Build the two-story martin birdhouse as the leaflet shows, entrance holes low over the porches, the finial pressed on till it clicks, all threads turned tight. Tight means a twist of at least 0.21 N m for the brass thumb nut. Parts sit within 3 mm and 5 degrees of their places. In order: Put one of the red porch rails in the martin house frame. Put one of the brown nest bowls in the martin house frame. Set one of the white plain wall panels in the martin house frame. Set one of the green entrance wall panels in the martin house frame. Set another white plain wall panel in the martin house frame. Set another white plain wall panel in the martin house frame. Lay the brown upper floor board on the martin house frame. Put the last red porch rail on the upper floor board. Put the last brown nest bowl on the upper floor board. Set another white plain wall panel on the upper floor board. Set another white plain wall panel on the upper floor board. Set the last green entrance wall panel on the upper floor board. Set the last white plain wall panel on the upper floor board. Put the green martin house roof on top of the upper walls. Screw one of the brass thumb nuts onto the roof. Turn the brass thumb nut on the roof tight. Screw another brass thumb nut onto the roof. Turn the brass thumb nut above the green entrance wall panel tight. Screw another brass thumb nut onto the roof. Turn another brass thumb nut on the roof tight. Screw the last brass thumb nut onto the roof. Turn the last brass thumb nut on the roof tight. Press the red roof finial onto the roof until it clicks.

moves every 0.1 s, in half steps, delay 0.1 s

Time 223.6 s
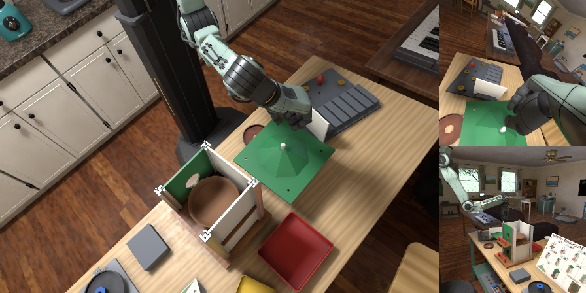C558 R522659367491599506597507524013t520540648i527572650m506573650r484573646e464617428

R575560577502478492500
R570560579500478492500
R563560577500480492500
R551552568502484492500
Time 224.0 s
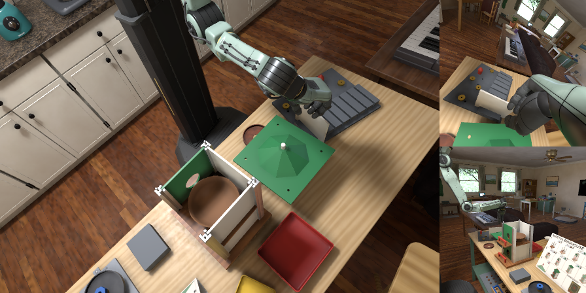C558 R538672384494600506591503540013t520540648i527572650m506573650r484573646e468619435

R539542558502486494500
R526530541500490496500
R515518523500496496500
R506508510
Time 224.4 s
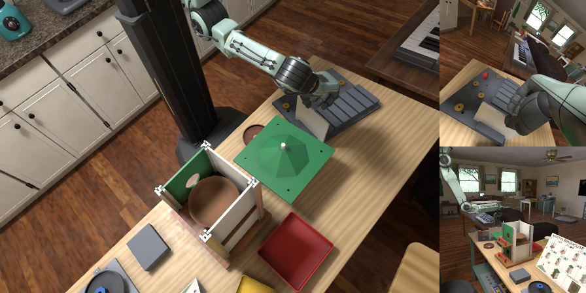C558 R546680395496600506587500549013t520540648i527572650m506573650r484573646e469620438

hold
R500500500
hold
R500500500500498500500
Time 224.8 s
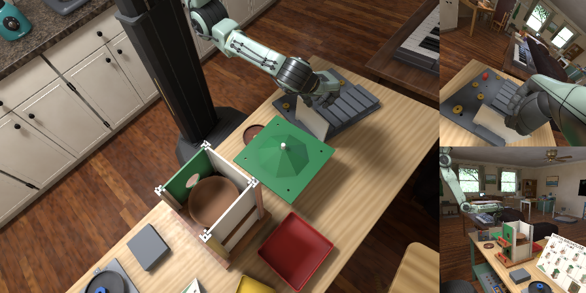C558 R547681396497600506587499549013t520540648i527572650m506573650r484573646e469620439

hold
R500500500500500500500
hold
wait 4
R498510500
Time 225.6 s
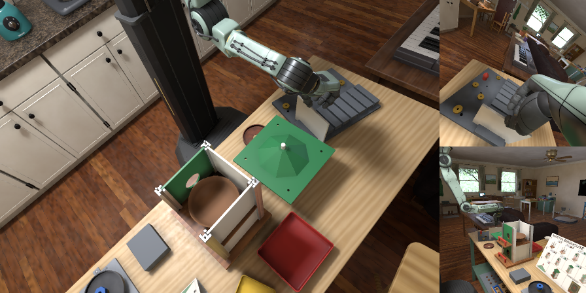C558 R547681396497600506587499549013t520540648i527572650m506573650r484573646e469620439

R496520498
R498532500
R500536500
R502532502
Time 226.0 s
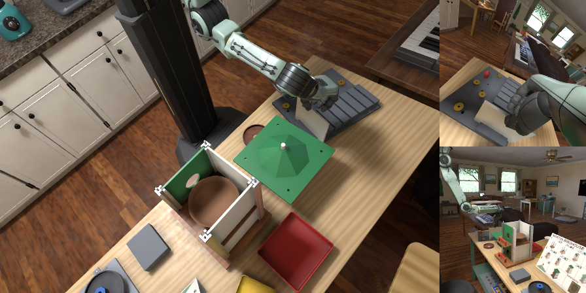C558 R546687396497600507587499549013t520540648i527572650m506573650r484573646e469620438

R502524500
R500514500
R500504500
hold
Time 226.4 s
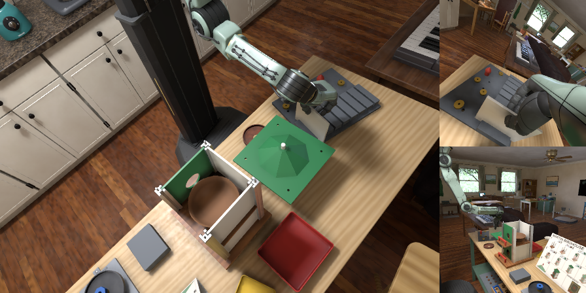C558 R547691396497600506587499549013t520540648i527572650m506573650r484573646e470620438

hold
Rt500509500i500494499m500493498r500494500
hold
Ri500494499m500493498r500494499
Rt501506499i500494498m500494498
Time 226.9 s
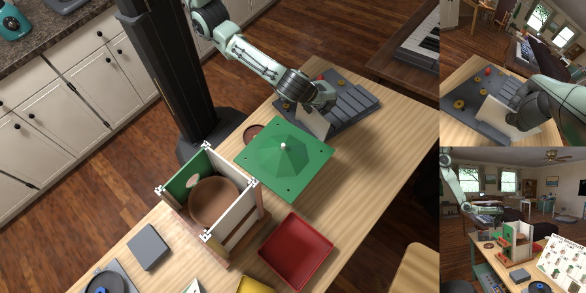C558 R547691396497600506587499549003t519545649i527567650m506567649r484568646e470620438

Rt501509498i500494499m500493498
Rt502513497i501494499m500493498r500498499
Rt502516495i501494499m500492498
Rt502517494i500491497m500491496r501498500
Rt501517494m501490495
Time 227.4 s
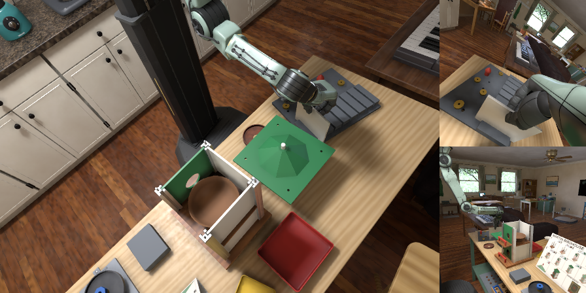C558 R547690396497600506587499549001t520545649i529566650m505565650r483566645e470620438

hold
hold
R500490500
R500476500
R502458500
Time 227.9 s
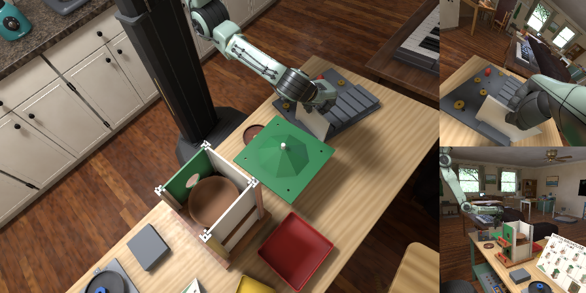C558 R547688396497600506587499549001t520545649i528565650m505565649r484566646e469620438

R500442500502502498500
R500432494504504496500
R499428484506510496500t500505498i498498499m500498498r499501500
R499416468508520492500t500509497i498499499
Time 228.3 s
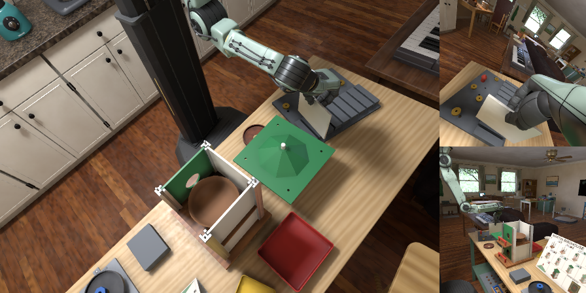C558 R547674395500600508589496546001t520545649i528566650m505564649r484565645e468620438

R494404452509530486500t500512495
R485400441507540486500t501516493i499497498m500496497
R479402433505546488500t501518492i500494497m500495496
R471406427504552492500t501519493i500489496m500492496
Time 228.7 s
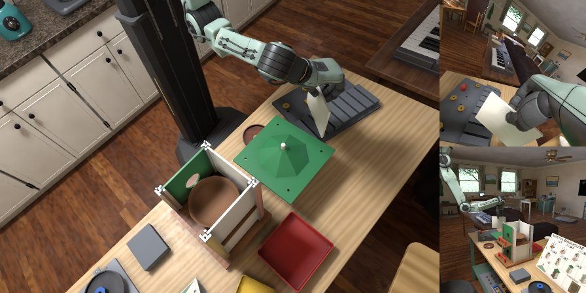C558 R545652382513598512597485518001t520548647i526569650m505566648r484566645e464620436

R465412423502556496500
R458418422500558500500
R452424420498560502500
R446428420496560504500t500503500i501491497m502497499
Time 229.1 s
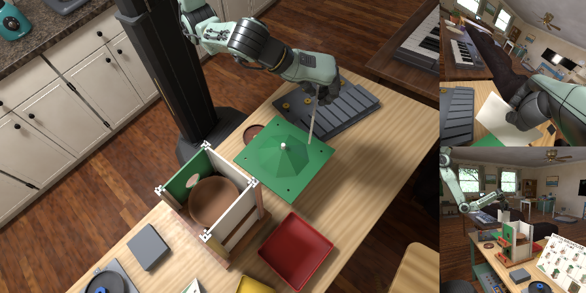C558 R537636367518598506597483481000t520547648i527568650m504565648r484566645e462620435

R442432420498560504500t500504500m502495499
R439436423498562504500t500506500i501490497m502494499
R437438423498562506500t500512498i500490496m501493498
R433442423500560506500t500517495i499490496m500492497
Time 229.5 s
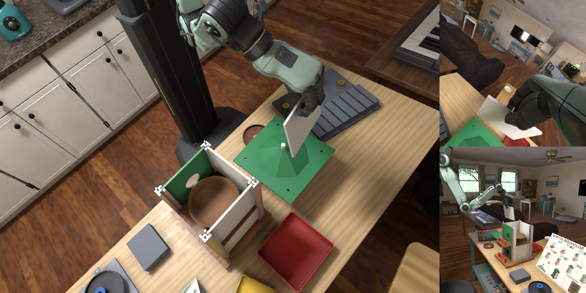C558 R522619348516599496575486435002t520543650i529564649m507564649r484566645e461619430

R428448421500560506500t500521493i498490496m499493496
R423454423502560506500
R419458424502560504500t501507497i498499500m499499498
R415466426502560504500t501505497i498497499m500500498
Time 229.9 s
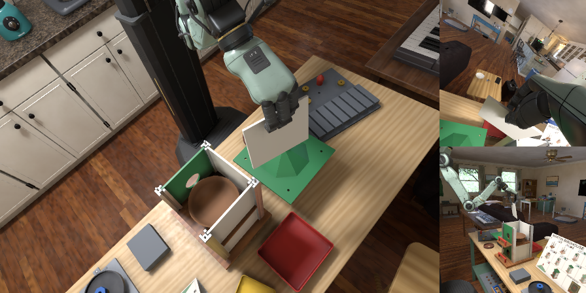C558 R506609331511599493539489409001t519544650i527565649m505564649r484566645e462614420

R411472426502562504500t500504497i498495498
R405482428502562504500t501508496i500495498m501498498
R401490428502560504500t502514494i501494498m501496498
R395498433502560502500t503519493i501494497m501494498
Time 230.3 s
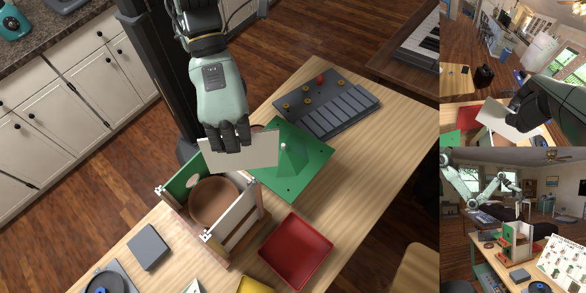C558 R485605315507599492494492400002t519544648i526564649m506565648r484566645e461609411

R393506437502560502500
R393512441502558502500
R396516447502554500500i500495499m499497500
R408516458502546500500i500494499m499496499
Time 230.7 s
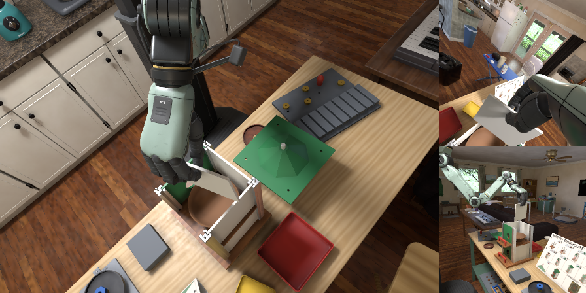C558 R462607302504600492453495412001t520546648i527566649m506565649r484566645e457604403

R425514469502538502500i501494499m499494498
R449510480500526502500i500491497m500491496
R469506489500516502500t501515494i500489496m501490495
R488504497m502490495
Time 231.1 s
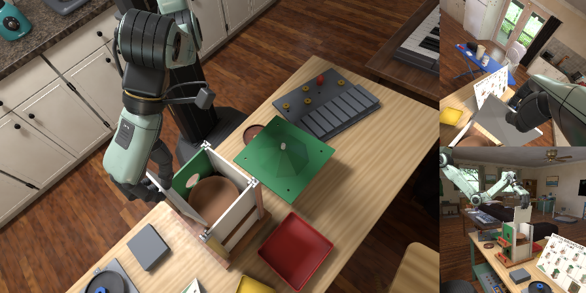C558 R449609297503600493435496424000t521547647i528567650m504565649r484566645e455601398

hold
R500500500
hold
hold
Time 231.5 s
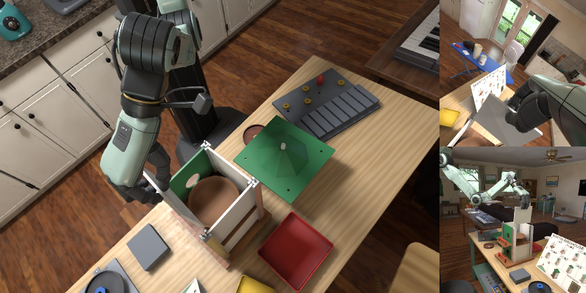C558 R449609297502600493435496424000t521546647i529567650m505564649r484566645e455600398

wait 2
R500500500498500502500
R500504500496498502500
R502508500496496504500
R502512500494496506500
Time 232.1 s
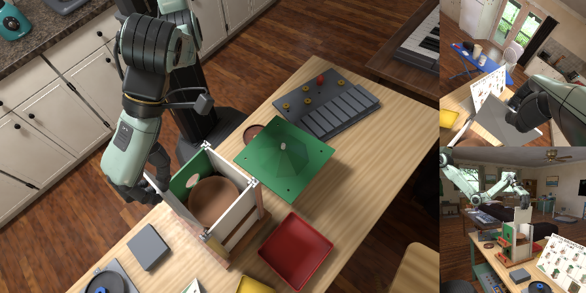C558 R449610296501600491436494424000t521546647i529567650m505564649r484566645e455602400

R502514500492496506500
R500514502492496504500
R500514500494496504500
R500514500496498502500
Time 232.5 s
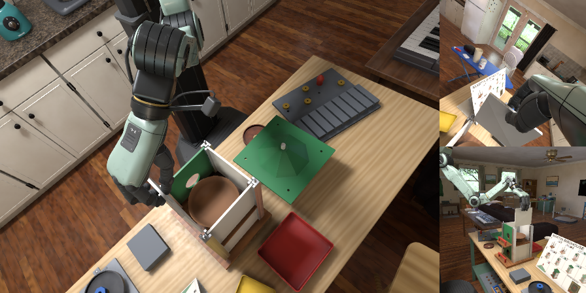C558 R449613296497599486439487422000t521546647i529567650m505564649r484566645e455605404

R500516500
R500514500
R500512500
R500510500
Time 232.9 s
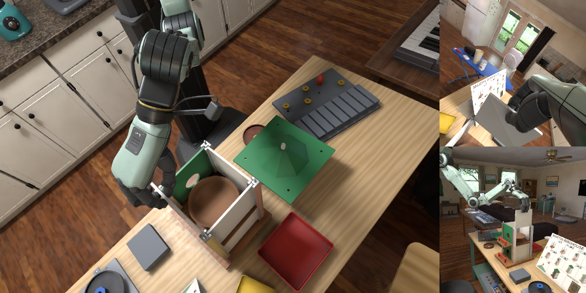C558 R449616296497599485439486422000t521546647i529567650m505564649r484566645e455606405

hold
hold
R500500502
hold
hold
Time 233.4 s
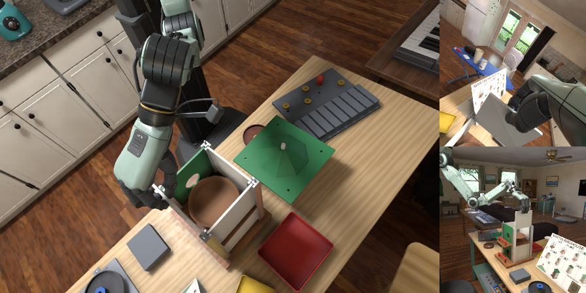C558 R449618296497599485439486422000t521546647i529567650m505564649r484566645e455607406

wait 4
R500508500
R500518500
R500536500
R500552500
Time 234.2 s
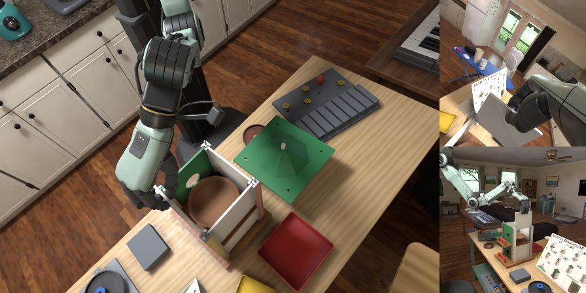C558 R449620296497599485439486422000t521546647i529567650m505564649r484566645e455607407

R500564500
R498570500
R498576502
R500574502
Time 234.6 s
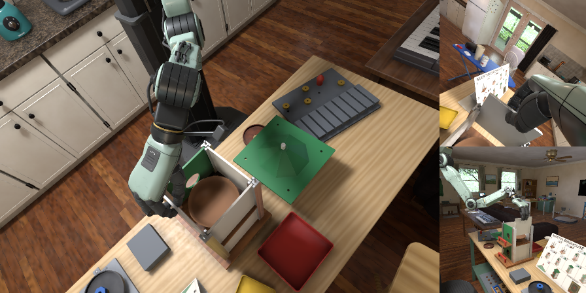C558 R449635296497599485439486422000t521546647i529567650m505564649r484566645e454611412

R500566500
R500552500
R500536500
R498522500
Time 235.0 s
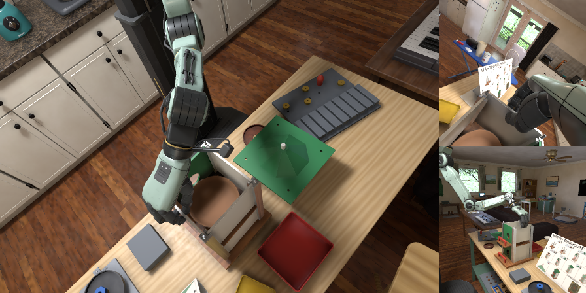C558 R449649296497599485439486422000t521546647i529566650m505564649r484566645e453612415

hold
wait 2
R500500500t501512496i499497499m500499499
Rt500504499i500499500m500500499
Rt500499500i501500500m500500499
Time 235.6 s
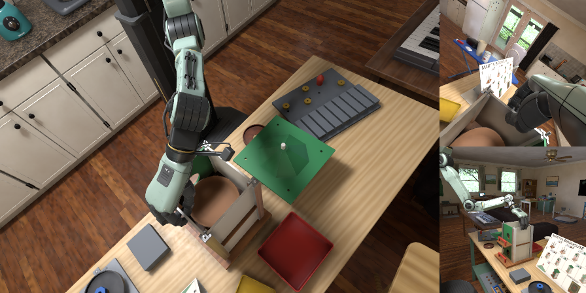C558 R449650296497599485439486422002t521545648i529568651m505566649r484566645e453613415

Ri500500499m500499500r500501500
Rt500499500i500500499m501500500r500502500
Rt500499500i500501500m500501500
R500500500t500498500i500503500m500503500r500504500
Rt500498499r500503500
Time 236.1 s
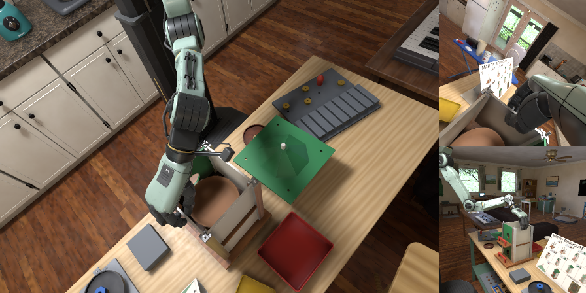C558 R449650296497599485439486422005t521543648i529568650m506566649r484568645e453613415

R500492500
R500480500t499499500i499503500m500503500r500503500
R500466500t499499501i499502500m500504500
R500458500
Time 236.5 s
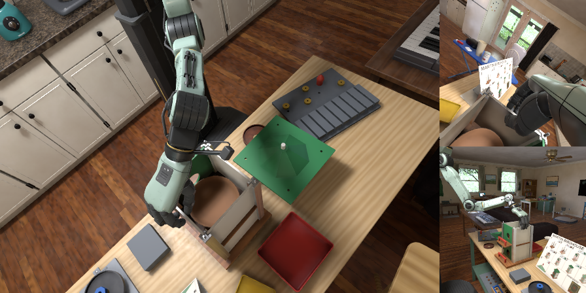C558 R449648296497599485439486422010t521541647i528572650m505569649r483572645e453612415

R500464500i499500500m500502501
R500476500t499500501
R500488500
hold
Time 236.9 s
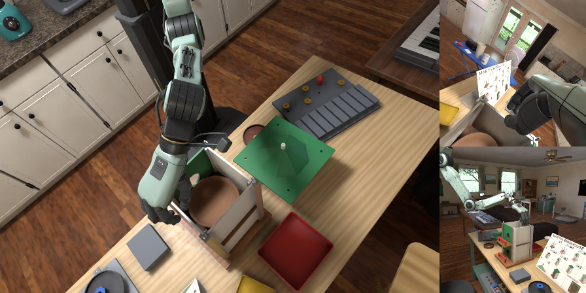C558 R449641296497599485439486422013t520540649i527572650m505572650r483573645e454612413

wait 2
Rt500498500i500503501
Rt500487502i501516503m500509501r501495497
Rt500469502i502530503m500526503r502479481
Rt500458501i503543500m502542502r503475459
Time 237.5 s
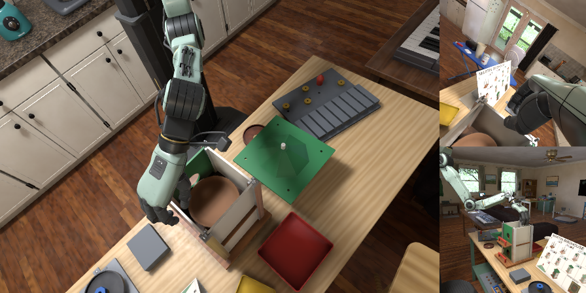C558 R449641296497599485439486422039t519528651i528588653m505582652r484565640e454612413

Rt500461497i502534497m503542498r502482446
Rt500474496i502522496m502528497r501495459
Rm501513497r500503478
Rr500501491
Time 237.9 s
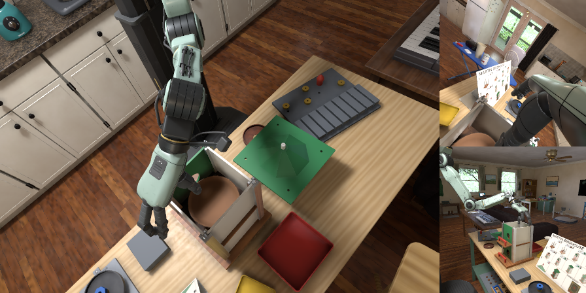C558 R449641296497599485439486422115t519488648i531622650m508624650r486548584e454612413

Rr500501496
hold
Rt500503501i499500500m500499500
R504498502t500508501i500497500m500496500
R508498504t500511501i500493500m500492500
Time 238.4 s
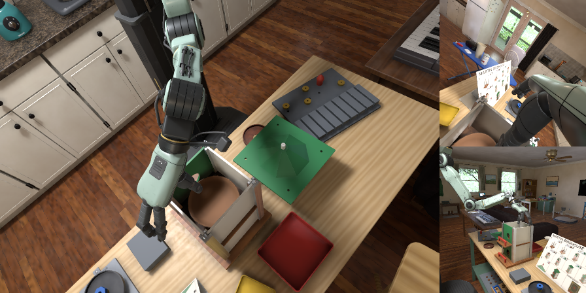C558 R449640296497599485439486422114t519490648i530622650m508624650r487549580e454612413

R516496509t500512500i500491499m500490500
R527494515t500511500i500493499m500489500
R539492522502498502500t500511500i500493499m500489500
R549492530t500511500i500492500m500489500
